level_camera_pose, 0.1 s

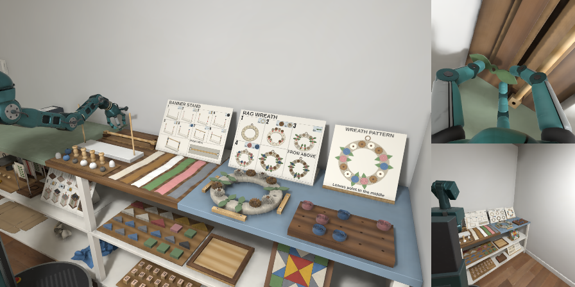R -618 609 1781, 15 96 25, -49 30 -82, 45, tips 0 -46 153, 20 11 156, -20 11 156. Base. Camera 1535, 0 38 93, 100 0 0
R345652695515596525451530418045t500500500i500500500m500500500 B500500500

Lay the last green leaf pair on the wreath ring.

R344642691515596525451529418030t500501500i497498499m503498499
